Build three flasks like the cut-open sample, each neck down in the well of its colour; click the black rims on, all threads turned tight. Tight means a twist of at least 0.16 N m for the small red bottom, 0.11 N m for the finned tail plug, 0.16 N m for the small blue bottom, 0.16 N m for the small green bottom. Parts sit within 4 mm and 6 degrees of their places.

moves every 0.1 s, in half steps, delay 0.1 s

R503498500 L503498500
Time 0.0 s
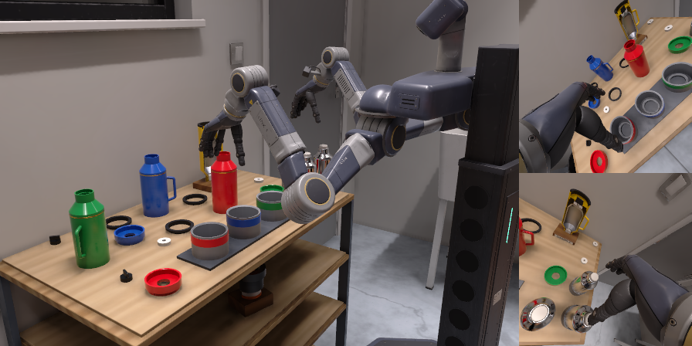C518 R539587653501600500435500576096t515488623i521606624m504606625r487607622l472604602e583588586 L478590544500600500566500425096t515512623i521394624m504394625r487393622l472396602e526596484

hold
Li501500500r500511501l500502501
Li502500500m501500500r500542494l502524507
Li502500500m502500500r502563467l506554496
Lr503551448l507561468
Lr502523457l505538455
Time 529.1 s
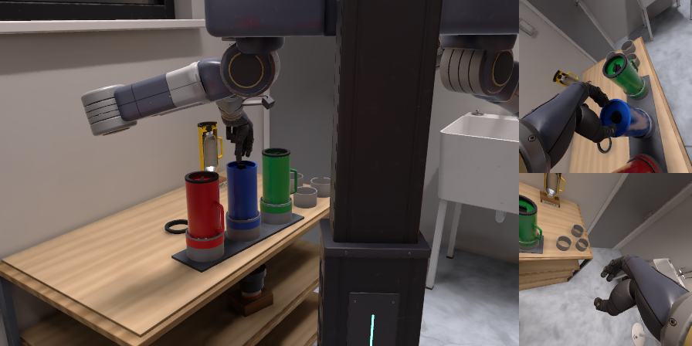C518 R600569572500600500478500597044t515517624i524576625m506576625r490540566l478539559e660559507 L487593563493600502475500403042t515481624i524426625m506422625r490459564l479461559e424548485

Lm500502500r500501501
hold
hold
L501500498
L501502498500502500500t500495500i500505500m500506500
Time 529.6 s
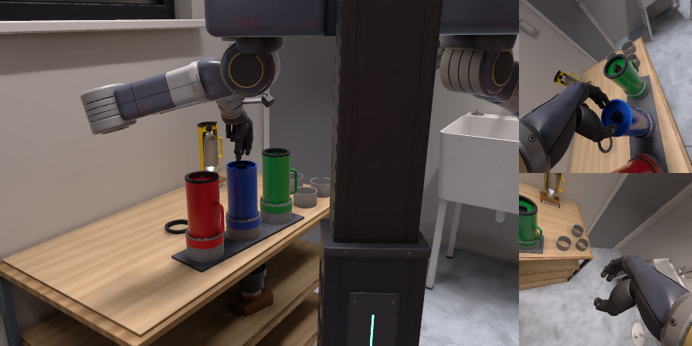C518 R600569572500600500478500597044t515517624i524576625m506576625r490540566l478539559e660559507 L487593563493600501475500403041t515481624i523426625m506425625r490460566l479461560e424547485

L500508500500510500500t500497500i500503500m500502500
L498516499500518500500t501483497i499508499m500508498r500499499l500500499
L498518499500522500500t500497500i500504500m500505500r500500501l500501500
L500516500500518500500t499498500i500504500r500500501l500500501
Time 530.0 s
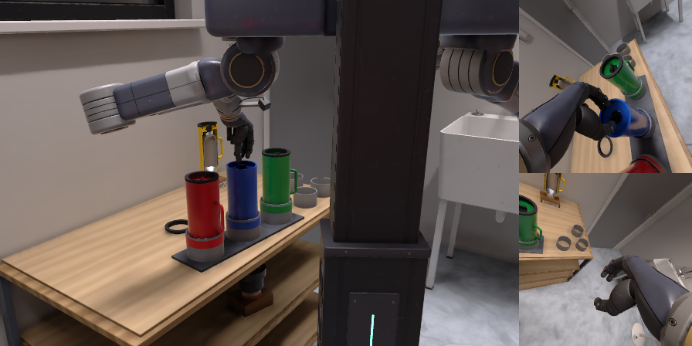C518 R600569572500600500478500597044t515517624i524576625m506576625r490540566l478539559e660559507 L487595563493600502466499406025t516471623i523432625m506432624r490460565l479461559e424547483

L501516498500510500500t499501502i501503501m500503501l500500501
L501518498t500499500i500501500m500501500
L501518498t502477492i499511496m499512495r500500498l500500498
L500514497t500496499i500502499m500502499r500500499l500500499
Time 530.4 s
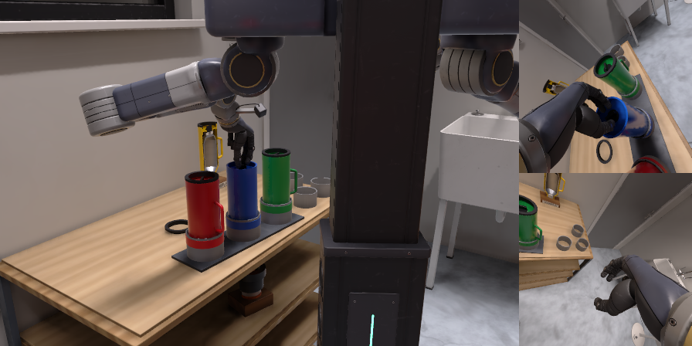C518 R600569572500600500478500597044t515517624i524576625m506576625r490540566l478539559e660559507 L487599563493600502459499409022t515472624i524435625m506435625r490460566l479461560e424548482

L500508497t501485495i499508498m500507497r500500498l500500498
Lt499511504i501495502m501494503l501500500
Lt499510503r500500501l501500501
Lt499513504i501494502
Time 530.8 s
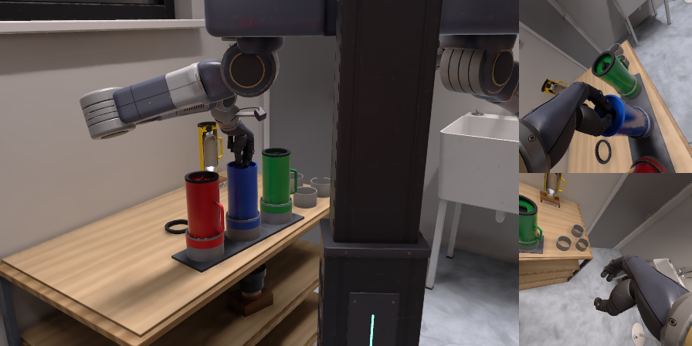C518 R600569572500600500478500597044t515517624i524576625m506576625r490540566l478539559e660559507 L487601563493600502459499409009t515464623i523440624m506439624r490460564l479461558e424549482

Lt500505501l500500501
Lt500493500i500504500m500505500
Li500505500
Li500506500m500503500
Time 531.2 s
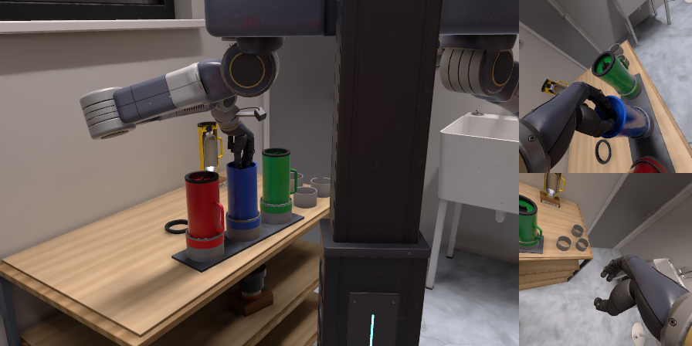C518 R600569572500600500478500597044t515517624i524576625m506576625r490540566l478539559e660559507 L487601563493600502459499409016t515468625i524437625m507438626r490460566l479461560e424549482

Lt500499499i500505500m500499499
Li500506500
Li500506500
Li499507499
